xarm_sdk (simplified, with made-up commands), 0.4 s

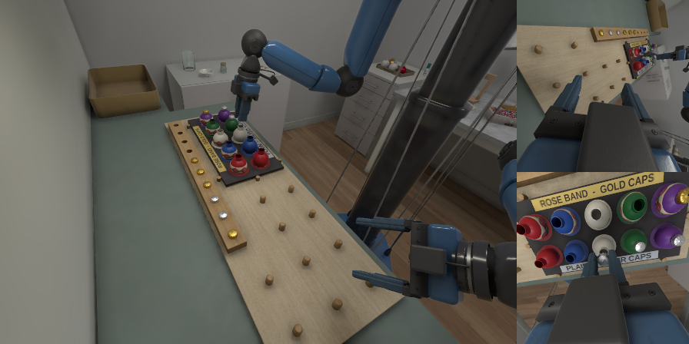R 373 -435 120, 17 -4 -98, -24 -97 0, 23. L 545 110 167, 12 -81 -58, -64 -51 57, 75. Base. Camera 836 129 511, -53 -53 -66, -74 67 7
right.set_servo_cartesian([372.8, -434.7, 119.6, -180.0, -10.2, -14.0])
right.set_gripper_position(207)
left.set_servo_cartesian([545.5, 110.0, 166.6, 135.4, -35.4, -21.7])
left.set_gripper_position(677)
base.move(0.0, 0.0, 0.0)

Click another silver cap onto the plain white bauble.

right.set_servo_cartesian([373.7, -435.0, 114.4, -180.0, -10.1, -14.0])
right.set_gripper_position(0)
left.set_servo_cartesian([545.4, 110.0, 166.6, 135.4, -35.4, -21.7])
base.move(0.0, -0.1, 0.0)
